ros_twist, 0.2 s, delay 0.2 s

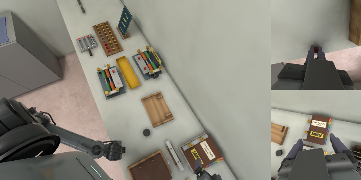R 330 -300 202, 57 0 -82, 0 -100 0, 94. L 100 80 22, 0 0 -100, -75 -66 0, 15. Base. Head 42 69. Camera 202 37 902, 27 24 -93, 66 -75 0

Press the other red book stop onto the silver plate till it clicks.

right_twist: {linear: {x: 0.000, y: 0.000, z: 0.000}, angular: {x: 0.00, y: 0.00, z: 0.00}}
right_gripper: {position: 0.094}
left_twist: {linear: {x: 0.045, y: 0.046, z: 0.195}, angular: {x: -0.01, y: -0.01, z: -0.05}}
left_gripper: {position: 0.000}
cmd_vel: {linear: {x: 0.000, y: 0.000}, angular: {z: 0.00}}
head: {pan: 0.00, tilt: 0.00}
